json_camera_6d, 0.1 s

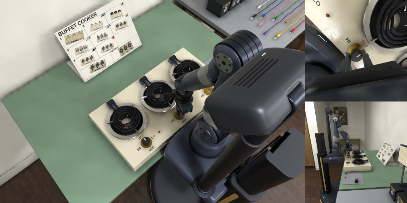R 128 45 1125, 0 50 86, -37 -80 47, 34. Base. Camera 1118, 0 -50 -87
{"arm": {"position": [0.128, 0.045, 1.125], "rotation": [-0.930, 0.320, -0.182, -0.368, -0.802, 0.470], "gripper": 0.034}, "base": [0.000, 0.000, 0.000]}

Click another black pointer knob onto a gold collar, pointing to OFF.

{"arm": {"position": [0.128, 0.045, 1.125], "rotation": [-0.930, 0.319, -0.182, -0.367, -0.803, 0.470], "gripper": 0.026}, "base": [0.000, 0.000, 0.000]}
